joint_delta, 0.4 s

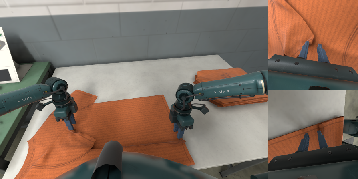R joints 85 52 -120 109 -90 68 -35, 332 -245 835, -28 0 -96, -96 0 28, 27. L joints 67 41 -90 81 -94 86 -50, 444 236 834, -28 0 -96, 96 0 -28, 27. Torso joints 446. Base. Head -9 46. Camera 109 -12 1375, 69 -10 -72, -15 -99 0

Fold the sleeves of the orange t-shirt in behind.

R527504524494465491506513 L520520509541461472525514 B500500500 E500501
